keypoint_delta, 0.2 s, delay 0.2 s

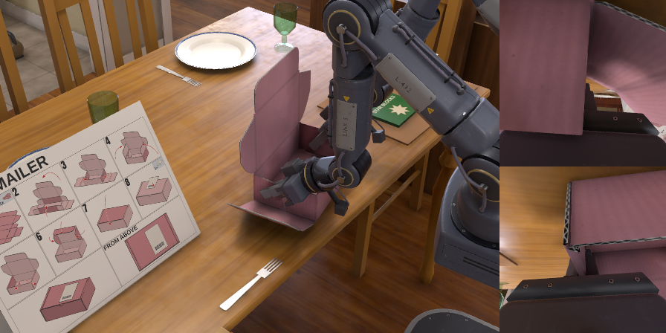R 162 908 1328, -49 83 27, -48 0 -88, 9. L 42 900 1130, -69 61 40, -51 0 -86, 2. Base. Camera 941, 0 59 80, 100 0 0

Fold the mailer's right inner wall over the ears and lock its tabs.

R499526500503504496507504504 L503508499498492508493492500 B500500500
